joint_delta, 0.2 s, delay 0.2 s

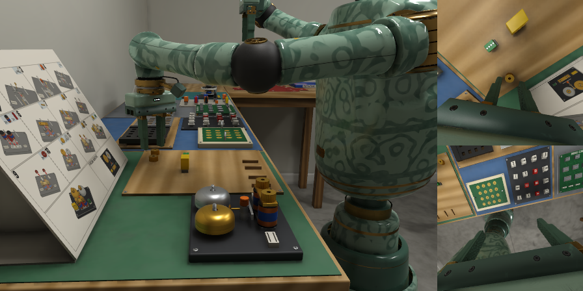R joints 131 58 -79 122 -110 145 -164, 332 -245 302, 0 0 -100, 0 -100 0, 110. L joints 90 12 -78 62 -142 116 140, 597 80 46, 0 0 -100, 76 65 0, 34. Torso joints 293. Base. Camera 488 893 266, -6 -96 -27, -100 6 1

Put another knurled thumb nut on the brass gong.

L470497501492493468511500 B500500500
